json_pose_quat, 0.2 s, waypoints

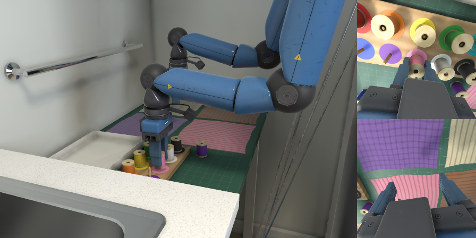R 487 -226 112, 0 0 -100, 0 -100 0, 94. L 442 150 50, 0 0 -100, -9 -100 0, 31. Base. Camera 180 846 437, 26 -90 -35, -96 -27 -3
{"right": {"position": [0.487, -0.226, 0.112], "rotation": [0.000, 1.000, 0.000, 0.000], "gripper": 0.094}, "left": {"position": [0.442, 0.150, 0.050], "rotation": [0.000, 0.999, -0.043, 0.001], "gripper": 0.031}, "base": [0.000, 0.000, 0.000]}

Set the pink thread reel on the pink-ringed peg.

{"left": {"position": [0.441, 0.150, 0.046], "gripper": 0.027}}
